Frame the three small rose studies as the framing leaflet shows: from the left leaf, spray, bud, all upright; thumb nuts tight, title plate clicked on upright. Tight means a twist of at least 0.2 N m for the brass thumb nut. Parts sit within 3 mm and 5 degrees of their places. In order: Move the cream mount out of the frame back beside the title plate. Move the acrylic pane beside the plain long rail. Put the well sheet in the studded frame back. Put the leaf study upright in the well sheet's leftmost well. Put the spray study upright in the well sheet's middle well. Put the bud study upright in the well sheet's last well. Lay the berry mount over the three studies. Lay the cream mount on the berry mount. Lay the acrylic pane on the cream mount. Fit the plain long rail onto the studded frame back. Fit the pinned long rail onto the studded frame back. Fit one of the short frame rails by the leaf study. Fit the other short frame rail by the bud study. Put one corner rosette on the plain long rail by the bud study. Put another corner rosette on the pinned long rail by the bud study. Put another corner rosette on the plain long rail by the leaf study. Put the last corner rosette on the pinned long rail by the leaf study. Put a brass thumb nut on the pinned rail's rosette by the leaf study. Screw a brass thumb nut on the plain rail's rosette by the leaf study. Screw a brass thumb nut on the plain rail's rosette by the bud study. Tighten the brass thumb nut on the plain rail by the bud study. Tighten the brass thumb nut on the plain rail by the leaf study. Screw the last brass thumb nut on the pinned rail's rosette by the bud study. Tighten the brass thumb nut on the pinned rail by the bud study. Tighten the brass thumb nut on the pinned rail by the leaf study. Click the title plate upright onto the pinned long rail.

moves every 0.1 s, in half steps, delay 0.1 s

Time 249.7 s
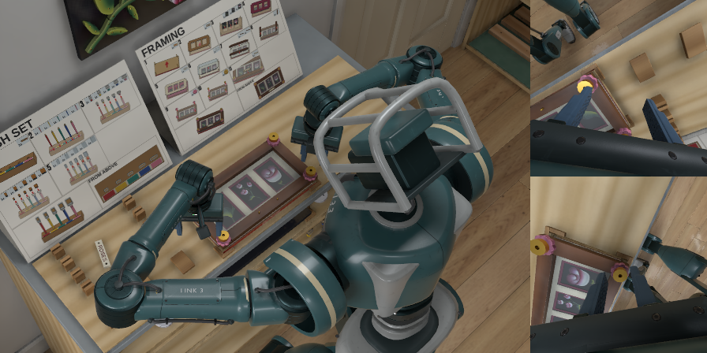C557 R539877510500600500600500491034e601836549 L468879458501600500402501482085e444817386

R510496525499406501500 L406500493499404501500
R510496525500406500500 L408500492500404500500e505496477
R508494524500408500500 L406500490500404500500
R508494524500408500500 L405498492499404501500
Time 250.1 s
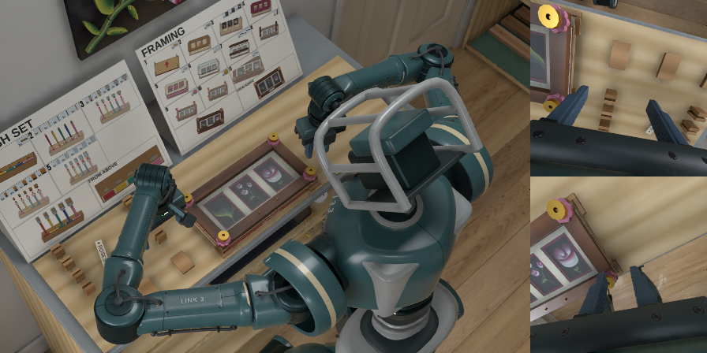C557 R541876516499600499582501557034e607835550 L448879456501600500438500421086e445817381

R510494525500408500500 L406500493499404501500
R510496525500406500500e524488500 L408500492499404501500
R510496525500406500500e524488500 L410504492499406501500
R510496525500408500500e520492499 L425520494499422501500
